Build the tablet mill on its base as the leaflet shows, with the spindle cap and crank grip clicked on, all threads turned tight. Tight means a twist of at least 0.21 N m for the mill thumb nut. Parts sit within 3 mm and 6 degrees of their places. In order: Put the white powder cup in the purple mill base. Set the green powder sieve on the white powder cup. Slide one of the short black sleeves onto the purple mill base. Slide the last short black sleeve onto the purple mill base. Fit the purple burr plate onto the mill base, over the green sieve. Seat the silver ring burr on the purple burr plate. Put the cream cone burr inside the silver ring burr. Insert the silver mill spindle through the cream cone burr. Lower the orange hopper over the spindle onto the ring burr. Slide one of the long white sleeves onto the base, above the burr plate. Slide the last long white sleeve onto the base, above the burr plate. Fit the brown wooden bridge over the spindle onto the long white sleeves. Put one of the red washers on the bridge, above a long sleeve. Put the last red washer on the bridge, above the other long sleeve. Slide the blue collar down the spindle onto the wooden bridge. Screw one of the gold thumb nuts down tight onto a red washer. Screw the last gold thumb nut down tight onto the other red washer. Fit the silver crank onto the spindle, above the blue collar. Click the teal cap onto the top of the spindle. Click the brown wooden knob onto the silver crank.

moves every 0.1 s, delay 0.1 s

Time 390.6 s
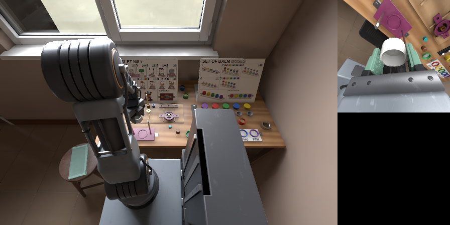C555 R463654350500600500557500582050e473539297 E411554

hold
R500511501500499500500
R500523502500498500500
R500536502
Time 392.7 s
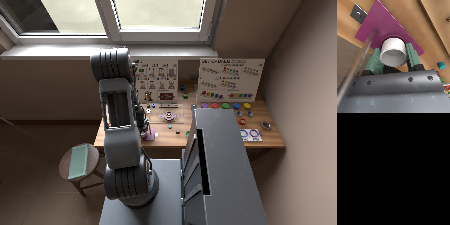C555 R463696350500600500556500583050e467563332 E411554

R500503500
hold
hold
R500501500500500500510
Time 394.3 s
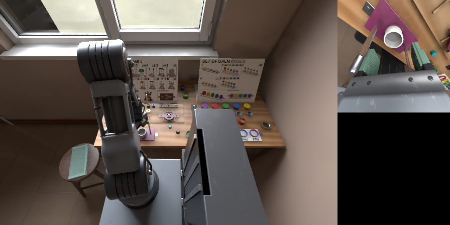C555 R463678350500600500556500583071e469551320 E411554

R507447500
R518456500499501500500
R531471499499502500500
R542490499
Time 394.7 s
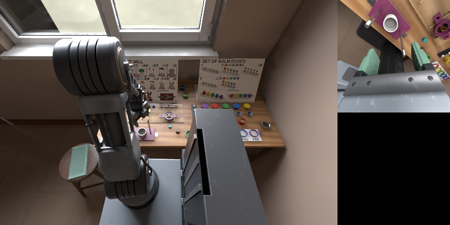C555 R469658350500600500556500583071e474540302 E411554

R549506500500502500500
R552517500500502499500
R553522500500502499500
R553523499500502499500
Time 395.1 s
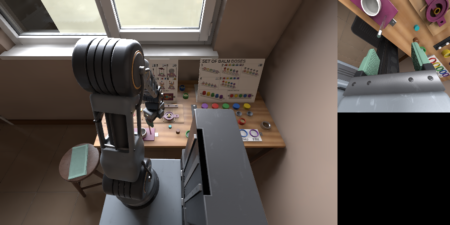C555 R489661351499600500558501581071e481540302 E411554

R553524499500503499500
R553524499
R553523500500502500500
R552524500500502500500
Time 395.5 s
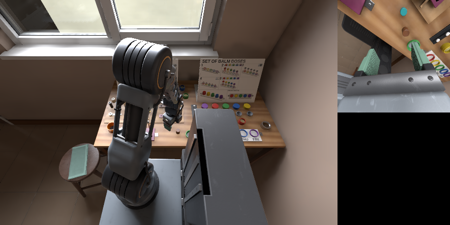C555 R508669351499600500561501579071e493546311 E411554

R550527499500502499500
R546532499500502499500
R540538500500502499500
R529539500
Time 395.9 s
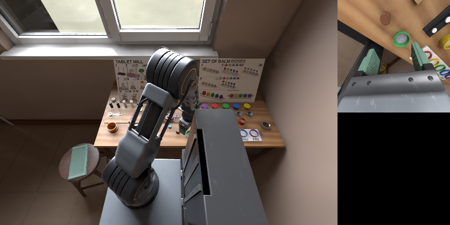C555 R531682352499600500563501577071e507556317 E411554

R516533500
R506522500
R501510500
hold
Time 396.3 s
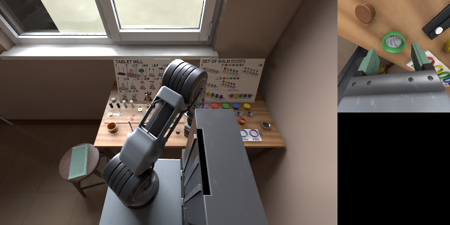C555 R537694352499600500564501577071e516567323 E411554

hold
hold
R500511501
R499520501
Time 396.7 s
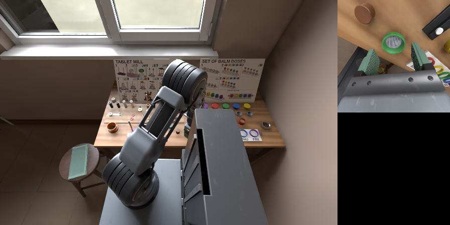C555 R537694352500600500564500577071e516567323 E411554

R499522501
R499517500
R500510500
hold
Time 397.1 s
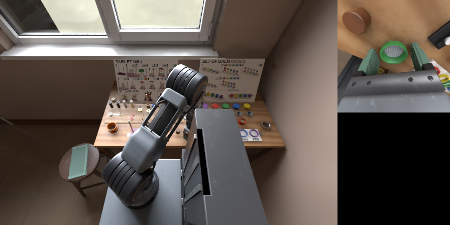C555 R537703352500600500564500577071e518574326 E411554

hold
R500499500500501500477
R500500500
R500500500500500500500
hold
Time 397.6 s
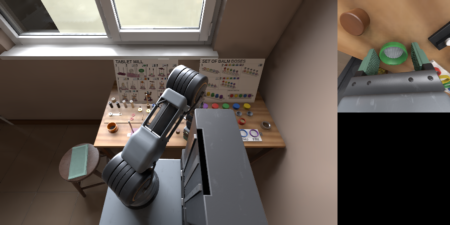C555 R537703352500600500564500576066e518575327 E411554

hold
hold
hold
R500500500500500500492
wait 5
R499487500
R497472500
